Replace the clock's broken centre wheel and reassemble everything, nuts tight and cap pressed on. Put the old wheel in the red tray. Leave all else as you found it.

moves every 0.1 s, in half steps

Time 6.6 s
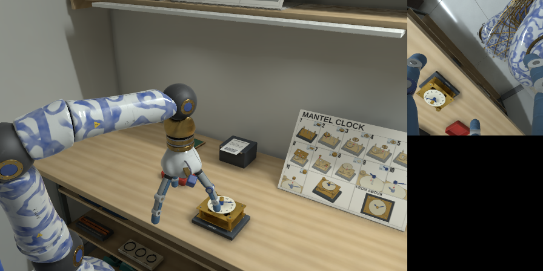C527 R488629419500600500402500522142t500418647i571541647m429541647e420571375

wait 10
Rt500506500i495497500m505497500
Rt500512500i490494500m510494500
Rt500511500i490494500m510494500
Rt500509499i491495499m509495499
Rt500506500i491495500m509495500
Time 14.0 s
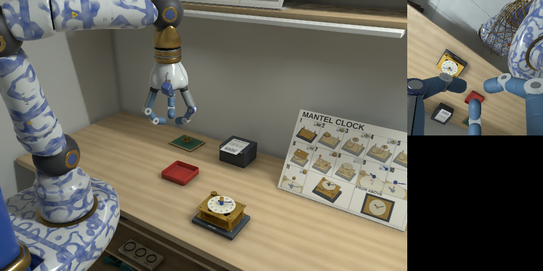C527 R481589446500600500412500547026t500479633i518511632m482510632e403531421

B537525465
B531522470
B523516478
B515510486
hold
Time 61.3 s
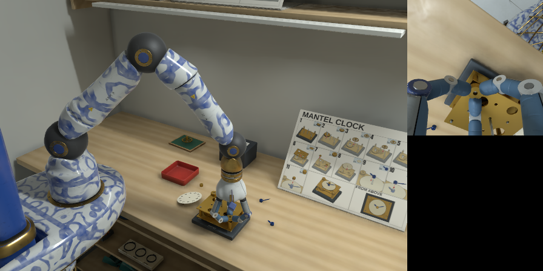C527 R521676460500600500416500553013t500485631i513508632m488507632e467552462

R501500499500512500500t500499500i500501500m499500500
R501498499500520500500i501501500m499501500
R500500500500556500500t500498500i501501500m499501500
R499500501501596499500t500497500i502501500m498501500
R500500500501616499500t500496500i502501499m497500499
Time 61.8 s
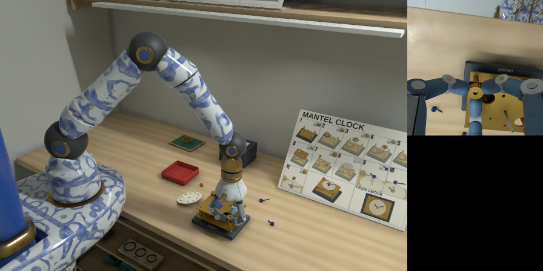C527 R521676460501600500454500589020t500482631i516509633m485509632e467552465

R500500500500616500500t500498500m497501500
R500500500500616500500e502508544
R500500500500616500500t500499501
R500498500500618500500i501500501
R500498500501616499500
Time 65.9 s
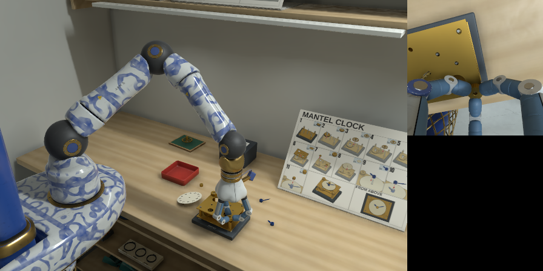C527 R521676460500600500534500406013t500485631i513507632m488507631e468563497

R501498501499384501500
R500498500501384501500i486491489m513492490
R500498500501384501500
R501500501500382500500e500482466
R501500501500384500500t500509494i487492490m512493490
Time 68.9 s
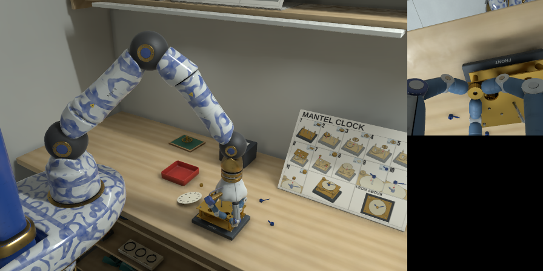C527 R521676460500600500485500599022t500481631i517509632m484510631e467552470

R500500500500618500500i501501500
R500498500500618500500t500499501m498501501
R499498501499616499500
R500500500499616499500
R500502500500616500500e503514542
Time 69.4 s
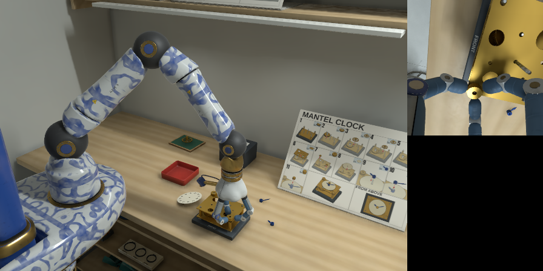C527 R521676460500600500581500559024t500480632i518510632m482510632e468554480

R500500500501618499500
R500500500501618499500
R499500499500616500500
R500500500500614500500e502522544
R500500500499616499500
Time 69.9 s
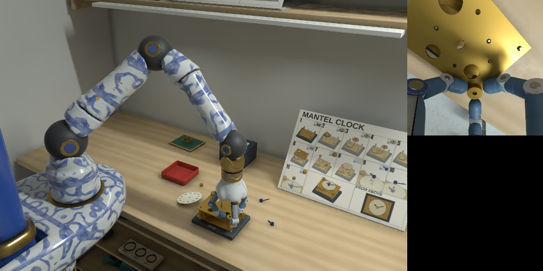C527 R521676460500600500589500454025t500480632i518510632m482510632e468559491

R500500500500616500500
R499500499500616500500
R500500500499616499500
R499500501499616499500
R499500501501616499500e502530535
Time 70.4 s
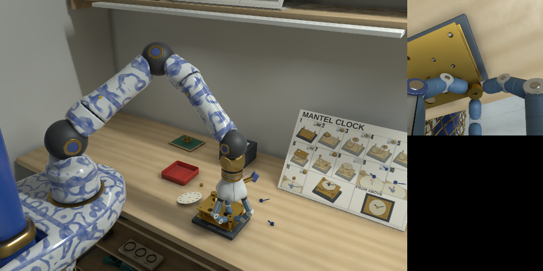C527 R521676460500600500500500400025t500480632i518510632m482510632e468566501

R499500499501616499500
R500500500499616499500
R500500500500614500500
R500500500500614500500
R500500500500618500500e500532525
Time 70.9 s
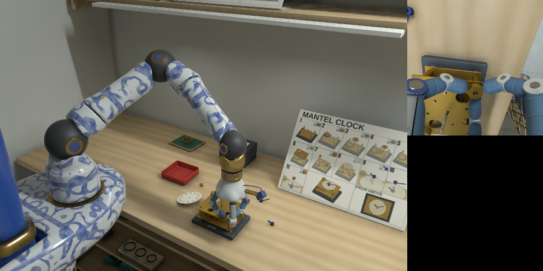C527 R521676460500600500412500453025t500480632i518510632m482510632e469573508

R500500500499610499500
R500500500500568500500
R500500500500524500500
hold
hold
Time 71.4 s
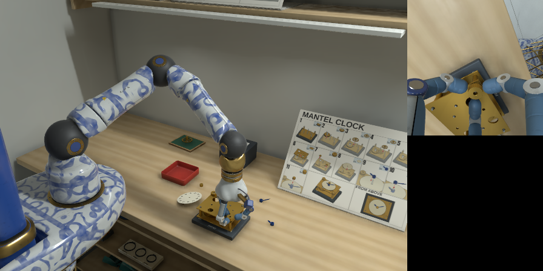C527 R521676460500600500400500505025t500480632i518510632m482510632e469577511

R500500500500496500500t500503500i498499500m502499500
R500500500500494500500t500505500i496498500m504498500
R500500500500492500500t500505500
R500498500500482500500i496498500m504498500
R500498500500444500500t500501498i498499498m503498498
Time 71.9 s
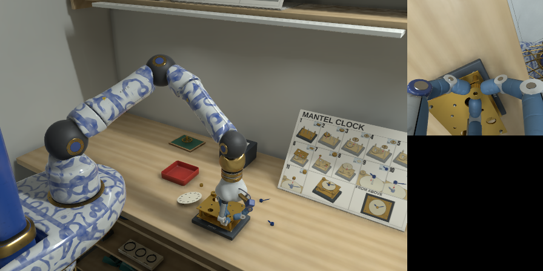C527 R521676460500600500400500496017t500484633i514509632m486508633e469576511

R500500500500404500500t500504496i494496495m506496495e500480486
R500500500500386500500t500507495i490493492m510494492
R500498500500384500500t500508495i489493492m511494492
R500498500500382500500t500509495i488492491m513494491
R500498500499382501500t500510494i487492490m514493490e498474473
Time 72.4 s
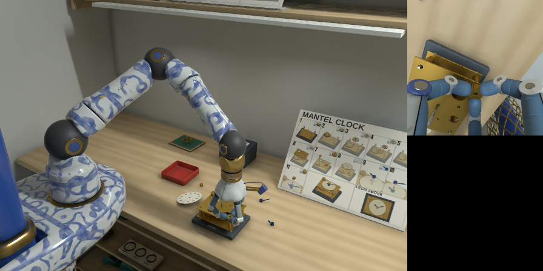C527 R521676460500600500440500420014t500486631i513508631m487507631e468569504

R500498500499384501500t500510493i486491489m515492489
R500498500501386501500m514492489
R500498500501384501500e500474469
R500498500500382500500
R500498500500382500500
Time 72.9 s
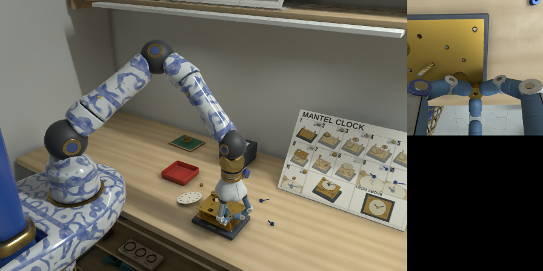C527 R520676460500600500544500410013t500486631i513507631m488507631e468562496

R503498500499384501500
R501498501499384501500
R501498501501382501500e498482465
R501498501501382501500
R501498501500382500500
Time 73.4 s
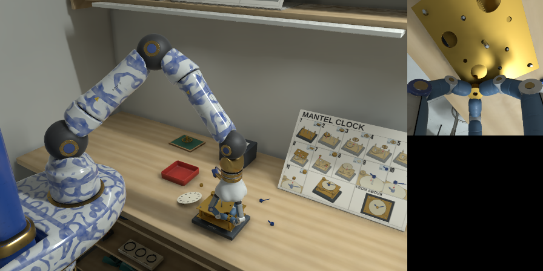C527 R521676460500600500600500509013t500485631i513507631m487507631e468557486

R501498501500384500500
R500498500499384501500
R500498500499386501500
R501498501499384501500
R500498500501382501500e498492465
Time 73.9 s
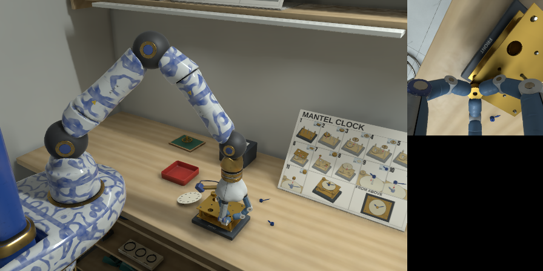C527 R521676460500600500538500592013t500485631i513507631m488507631e468553475

R500498500501384501500
R500498500500384500500
R500498500500382500500i486493490m513492490
R500498500500384500500
R500498500500392500500
